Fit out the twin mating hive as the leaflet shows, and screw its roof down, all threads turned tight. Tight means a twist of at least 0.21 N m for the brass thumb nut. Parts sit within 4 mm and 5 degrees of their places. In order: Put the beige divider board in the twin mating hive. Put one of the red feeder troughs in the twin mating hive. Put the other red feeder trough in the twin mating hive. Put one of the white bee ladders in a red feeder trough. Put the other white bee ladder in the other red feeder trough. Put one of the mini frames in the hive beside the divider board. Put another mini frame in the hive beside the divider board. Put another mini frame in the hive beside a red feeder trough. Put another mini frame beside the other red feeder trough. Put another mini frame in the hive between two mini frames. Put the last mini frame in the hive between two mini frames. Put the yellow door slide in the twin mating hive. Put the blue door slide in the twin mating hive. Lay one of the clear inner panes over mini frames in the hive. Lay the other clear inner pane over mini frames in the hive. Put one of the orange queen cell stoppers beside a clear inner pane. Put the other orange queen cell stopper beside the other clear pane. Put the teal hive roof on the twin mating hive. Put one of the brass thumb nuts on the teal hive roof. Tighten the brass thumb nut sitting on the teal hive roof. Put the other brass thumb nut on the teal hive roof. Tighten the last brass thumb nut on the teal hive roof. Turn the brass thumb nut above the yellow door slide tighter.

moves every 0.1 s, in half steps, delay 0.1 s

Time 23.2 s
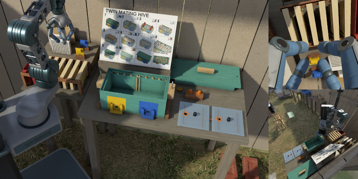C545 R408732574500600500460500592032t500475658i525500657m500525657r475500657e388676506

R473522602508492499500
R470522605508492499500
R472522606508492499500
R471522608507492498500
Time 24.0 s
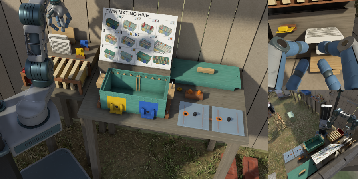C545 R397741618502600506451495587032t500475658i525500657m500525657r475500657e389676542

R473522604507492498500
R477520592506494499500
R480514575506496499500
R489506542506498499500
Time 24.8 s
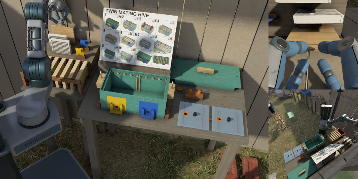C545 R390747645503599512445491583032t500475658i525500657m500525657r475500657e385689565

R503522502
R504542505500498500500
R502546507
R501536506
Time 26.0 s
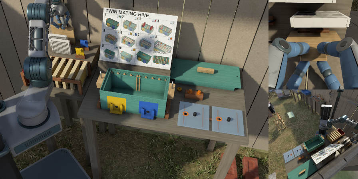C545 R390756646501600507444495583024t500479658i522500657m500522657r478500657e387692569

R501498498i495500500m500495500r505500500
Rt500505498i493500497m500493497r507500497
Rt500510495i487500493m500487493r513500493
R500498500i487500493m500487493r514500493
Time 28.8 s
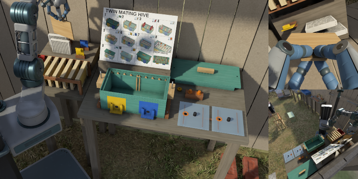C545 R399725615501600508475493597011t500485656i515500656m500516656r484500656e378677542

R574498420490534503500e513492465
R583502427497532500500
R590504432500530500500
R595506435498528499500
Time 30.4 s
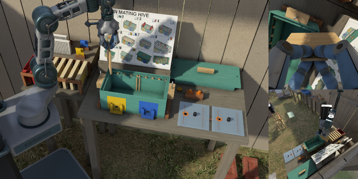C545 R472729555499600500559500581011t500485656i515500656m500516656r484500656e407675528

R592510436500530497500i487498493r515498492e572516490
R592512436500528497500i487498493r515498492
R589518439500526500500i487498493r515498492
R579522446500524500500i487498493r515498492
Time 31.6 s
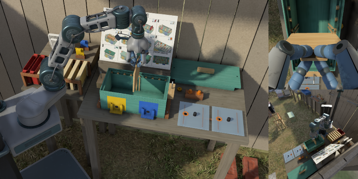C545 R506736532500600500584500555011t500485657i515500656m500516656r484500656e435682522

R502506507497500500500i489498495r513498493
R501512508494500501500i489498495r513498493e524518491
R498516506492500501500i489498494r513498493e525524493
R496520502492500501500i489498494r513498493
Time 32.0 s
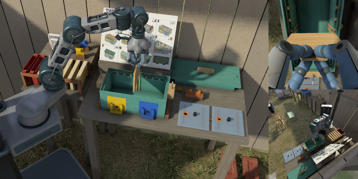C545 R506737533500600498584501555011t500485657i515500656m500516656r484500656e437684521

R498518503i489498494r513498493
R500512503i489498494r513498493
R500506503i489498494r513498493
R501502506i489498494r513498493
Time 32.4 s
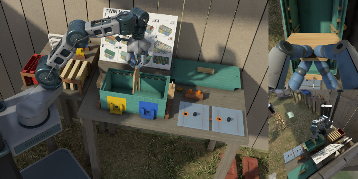C545 R506740534499600495584504555011t500485657i515500656m500516656r484500656e440688522

R500502507i489498494r513498493
R500504503502500501500i489498494r513498493
R501506496504500501500i489498494r513498493
R499508492506500499500i489498494r513498493
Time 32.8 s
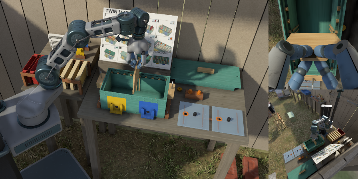C545 R506741534499600495584504555011t500485657i515500656m500516656r484500656e440688522

R497506488507500498500i489498494r513498493
R495504489507500498500i489498494r513498493
R499502492i489498494r513498493
Ri489497494r513498493
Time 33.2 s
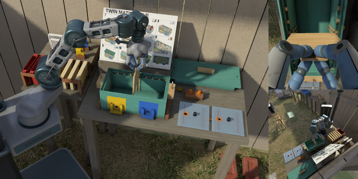C545 R506743533500600500584500555011t500485657i515500656m500516656r484500656e438687520

Ri489497495r513497493
Ri489497495r513497493
Ri489497494r513497493
R500508500i489497494m500489494r513497493
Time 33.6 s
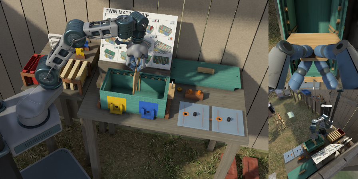C545 R506743532500600500584500555012t500485657i515500656m500516656r484500656e438687520

R500520500i489497494r512497493
R502536501i490497494r512497493
R500552500i490497494r513497493
R498564499t500509496i489497494m500488494r513497493
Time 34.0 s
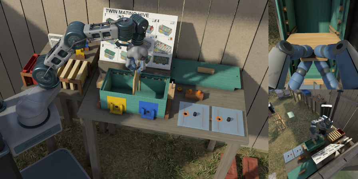C545 R506747532500600500584500555012t500485657i515500656m500516656r484500656e438691521

R497568500t500509495i488497494m500487493r514497492
R500566500i488497494r514497492
R500562500i488497494r514497492
R500548500t500510495i487497493m500486492r515497492
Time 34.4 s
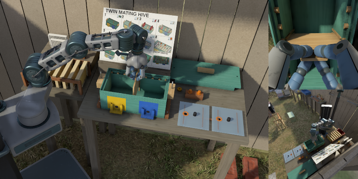C545 R506761532500600500584500555011t500485656i515500656m500516656r484500656e439705521

R499532502i486497493m500485492r516497492
R500516500t500511495i485497493r516497491
R500506500i486497493r516497491
Ri486497492r516497491
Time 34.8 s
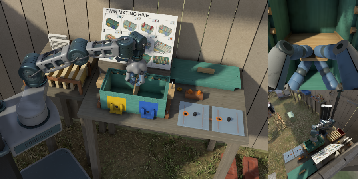C545 R506769532500600500584500555011t500485656i515500656m500515656r484500656e439713521

Rt500510495i487497493m500486493r515497492
Rt500508496i489497494m500489494r513497493
Rt500503499i496499498m500495498r505499498
Rt500499500i501500500m500501500r499500500
Rt500497500i503500500m500503500r497500500
Rt500496500i504500500m500504500r496500500
Rt500493500i507500500m500507500r493500500
Rt500493500i507500501m500507501r493500501
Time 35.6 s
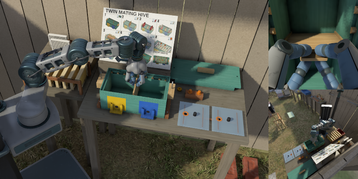C545 R506769532500600500584500555017t500482657i518500656m500519656r481500656e439713521

Rt500496500i504500501m500504501r497500501
R500498500m500501501
R500482500
R500460500
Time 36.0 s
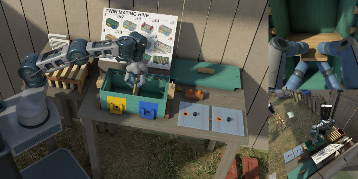C545 R506769532500600500584500555029t500476657i524500657m500524657r476500657e439713521

R500434500
R500418500
R500420500
R501436498
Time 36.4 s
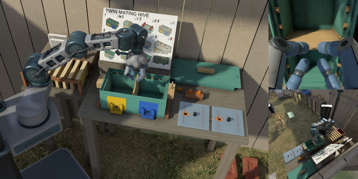C545 R506756532500600500584500555029t500476657i524500657m500524658r476500657e438700522

R501464498
R500488500
hold
hold
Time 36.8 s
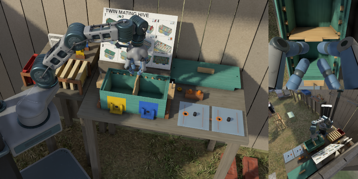C545 R506747532500600500584500555029t500476657i524500657m500524658r476500657e438691521

hold
hold
Re488498509
Re481498516
hold
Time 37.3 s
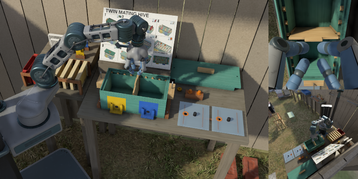C545 R506748532500600500584500555029t500476657i524500657m500524658r476500657e437691522

Re488502516
hold
Re493492512
Re495482506
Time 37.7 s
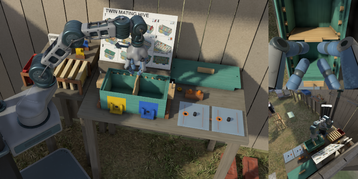C545 R505748532500600500584500555029t500476657i524500657m500524658r476500657e435690524

Re494466501
R497498498e496468495
R470496500e468470496
R436494503
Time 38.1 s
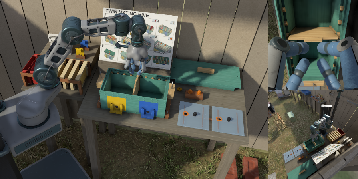C545 R505748532500600500584500555029t500476657i524500657m500524658r476500657e434685524

R405490507
R394488506
R390490504
R389490506
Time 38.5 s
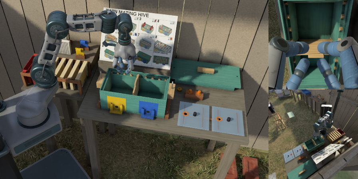C545 R488746533501600500584499555029t500476657i524500657m500524658r476500657e416678525

R388490507
R388490507
R388490504
R388490504
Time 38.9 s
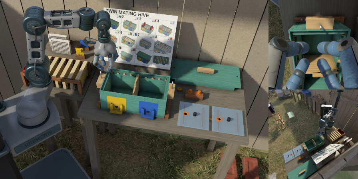C545 R464744535501600500584499555029t500476657i524500657m500524658r476500657e393674525

R388490507
R391490507500498503500
R403490503
R420492504
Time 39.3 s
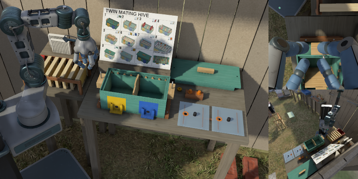C545 R441742536501600501583499555029t500476657i524500657m500524658r476500657e370674522

R453494503
R484498501499500502500
hold
hold
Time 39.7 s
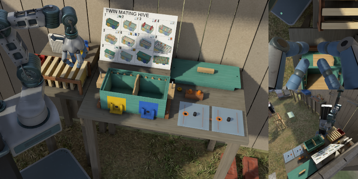C545 R430741537501600500583499555029t500476657i524500657m500524658r476500657e359675520

hold
hold
R502500504
R502498507
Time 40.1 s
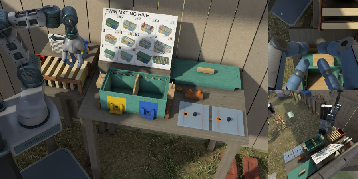C545 R430741537500600500583500555029t500476657i524500657m500524658r476500657e360675520

R502498511
R502498514
R504498515
R505498516499498502500
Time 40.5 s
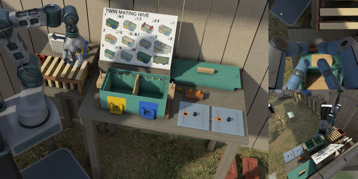C545 R430741539500600500583500555029t500476657i524500657m500524658r476500657e361675519

R506498519e520504493
R507496520e521506488
R509496519500498500500e522506487
R507498518e525504486
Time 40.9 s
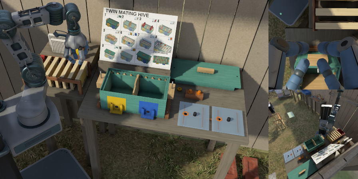C545 R432740543499600499583501556029t500476657i524500657m500524658r476500657e365675518

R505498516500498503500e526506482
R508498513500498503500e530506480
R507496510499496502500e531506475
R505498506e531506471
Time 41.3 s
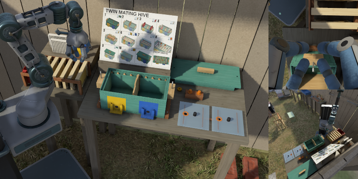C545 R433740547498600499582502557029t500476657i524500657m500524658r476500657e370676514

R506498502499498502500e533508465
R507498498e536508462
R505498494500498500500e536508457
R500498493e536508454
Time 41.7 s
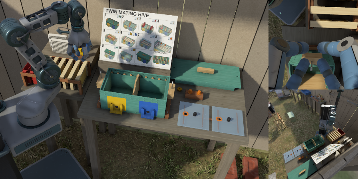C545 R434739547498600498581503559029t500476657i524500657m500524658r476500657e378678506

R500500493e536508454
R500500493e536508454
R498502493501502498500e536508454
R494502491e534508453
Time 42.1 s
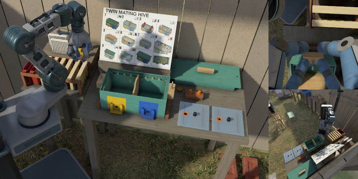C545 R434740546498600498581503559029t500476657i524500657m500524658r476500657e386680496

R494502488501502498500e534508453
R493502485501502498500e532508454
R492500484e530506455
R492500484500502500500e529506457
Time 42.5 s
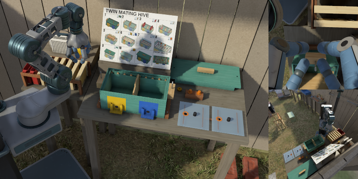C545 R433740544499600499582501558029t500476657i524500657m500524658r476500657e394681485

R493500482502504501500e527506460
R493500482e522506464
R492500484e518506469
R493502485500500500500e517504473
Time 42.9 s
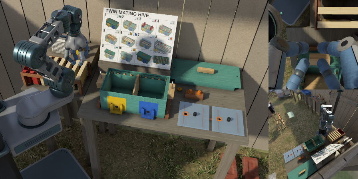C545 R431741540500600499583501556029t500476657i524500657m500524658r476500657e400683476

R495502486e514504478
R497502490500502500500e510502483
R498500493e508502486
R498500496e504502491
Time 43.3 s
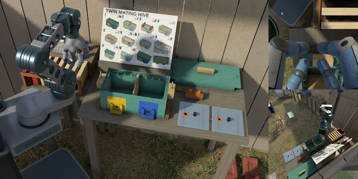C545 R430741538500600499583500555029t500476657i524500657m500524658r476500657e404683471

Re501502496
hold
hold
R472508514501500498500
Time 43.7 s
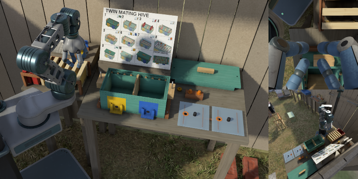C545 R430741537500600500583500555029t500476657i524500657m500524658r476500657e404684470

R443520530
R422528542
R414528546e506504529
R409528547e498500536
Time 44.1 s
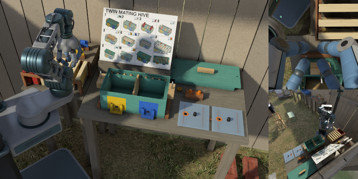C545 R420745543501600500583499555029t500476657i524500657m500524658r476500657e408685472

R409530547e495494541
R410530548e493488550
R410530548e487482555
R410530548e482480561
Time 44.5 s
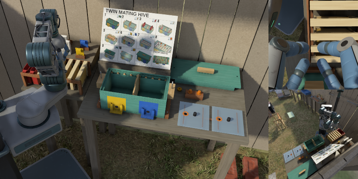C545 R401751553501600500583499555029t500476657i524500657m500524658r476500657e408684482

R410530548e474476565
R409530550e469476569
R407532549502498504500e461476573
R410532548
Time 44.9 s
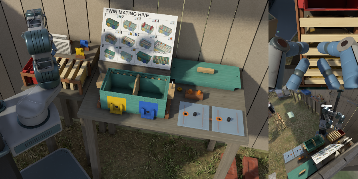C545 R382758563501600499583499555029t500476657i524500657m500524658r476500657e403679497

R410530548
R409530550502500501500
R412530549
R424526543
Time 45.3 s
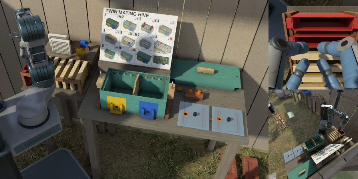C545 R362765574501600500583500556029t500476657i524500657m500524658r476500657e392675513

R438522534
R465512521
hold
hold
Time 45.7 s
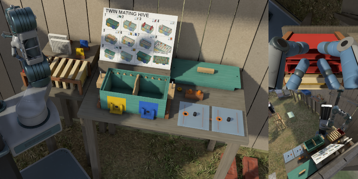C545 R349769581501600500583500556029t500476657i524500657m500524658r476500657e382674525

hold
Rt500499500
R500500500t500503499i495500498m500494498r506500498
Rt500502500i498500500m500499500r501500500
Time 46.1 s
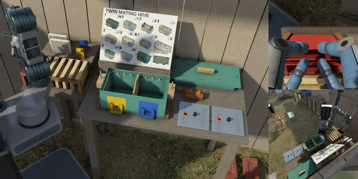C545 R349769581500600500583500556029t500476657i524500657m500524658r476500657e383674525

Rt500504499i494500498m500493497r507500497
Rt500498501i502500501m500501501r499500501
Rt500502499i495500498m500494498r506500498
R500504500t500499501i502500502m500503502r497500502
R500522500i502500501m500503501
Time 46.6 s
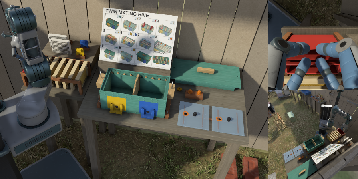C545 R349769581500600500583500556023t500478657i520500656m500519656r481500656e383674525

R501540498
R501542498
R500534500
R500518500r499500500
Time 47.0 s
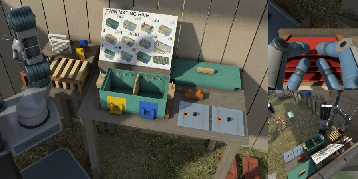C545 R349776581500600500583500556026t500477657i522500657m500522657r478500658e381674528

hold
hold
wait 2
Rt500505500i496500500m500495500r505500500
hold
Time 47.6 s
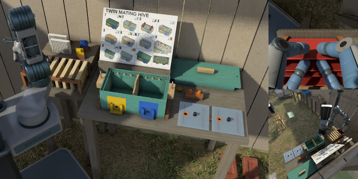C545 R349778581500600500583500556026t500477657i522500657m500522657r478500658e380674529

Rt500505500i496500500m500495500r505500500
Rt500505500i496500500m500495500r506500500
Rt500505500i496500500m500495500r505500500
Rt500505500i496500500m500495500r506500500
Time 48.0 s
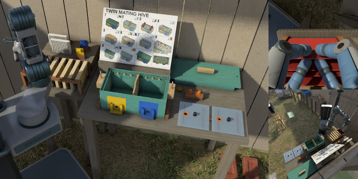C545 R349778581500600500583500556014t500484658i518500657m500517657r483500658e380674529

Ri495500500m500495500r506500500
Rt500500499i495500500m500500499r501500499
Rt500506497i494500497m500492496r509500496
Rt500516491i479500487m500477486r524500485
